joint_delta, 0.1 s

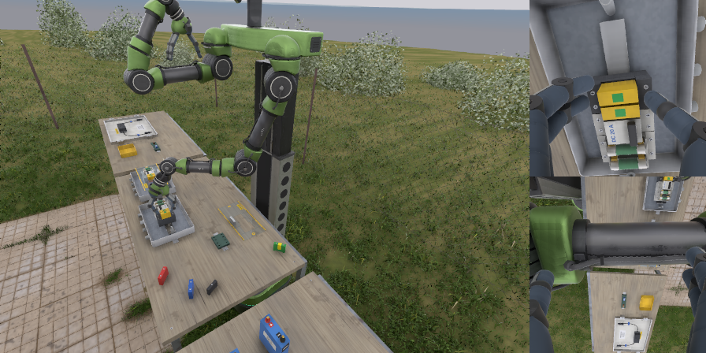R joints 5 79 133 3 108 -3, 240 -242 1631, 0 0 -100, 100 0 0, 126, tips 0 -75 146, 12 74 147, -12 74 147. L joints -38 15 78 -17 -59 -161, 520 -73 978, -1 13 -99, 93 -37 -6, 52, tips 0 35 145, 12 -31 146, -12 -36 146. Torso joints 836. Base. Camera 814 943 1800, -58 -62 -54, -75 66 4

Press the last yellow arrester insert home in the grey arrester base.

R499501500500499501500 L503449577526501512502t500501500i500497501m500500500 B500500500
